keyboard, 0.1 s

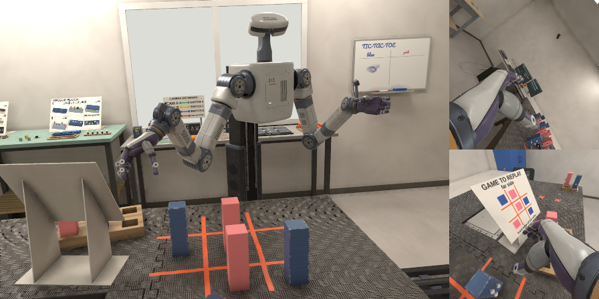R -269 305 958, 14 79 -59, -97 0 -24, 78, tips 15 0 125, 21 93 126, 4 93 125, -12 94 122, -28 95 107. L 577 173 1346, -47 -16 -87, -88 1 47, 96, tips 15 12 123, 21 -106 124, 4 -106 125, -13 -107 122, -28 -104 102. Base. Camera 534, -1 25 97, 100 5 0

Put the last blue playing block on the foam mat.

R> a23 f1 w5
